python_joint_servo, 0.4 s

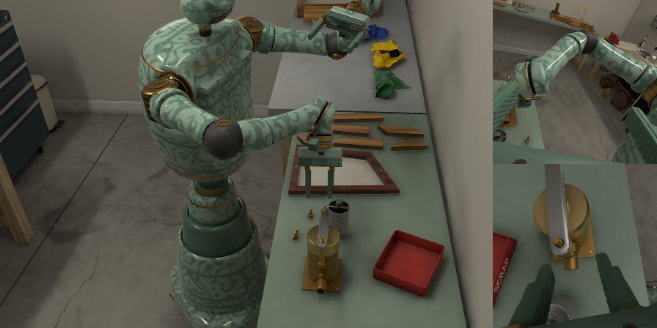R joints 102 32 -101 100 121 -132 -1, 511 -230 205, 19 -49 -85, -91 -41 3, 44. L joints 77 32 -31 101 -84 88 -44, 424 56 499, -13 -96 -23, -99 10 14, 110. Torso joints 373. Base. Camera 915 -1249 1104, -42 69 -59, 88 48 -7
right.servo_j([1.785, 0.552, -1.761, 1.738, 2.106, -2.298, -0.014])
right.gripper.move(0.044)
left.servo_j([1.341, 0.562, -0.536, 1.766, -1.457, 1.527, -0.769])
left.gripper.move(0.110)
torso.move(0.373)
base.move(0.000, 0.000, 0.000)

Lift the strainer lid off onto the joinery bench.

right.servo_j([1.858, 0.562, -1.810, 1.633, 2.097, -2.424, 0.004])
left.servo_j([1.338, 0.563, -0.536, 1.766, -1.457, 1.527, -0.771])
torso.move(0.374)
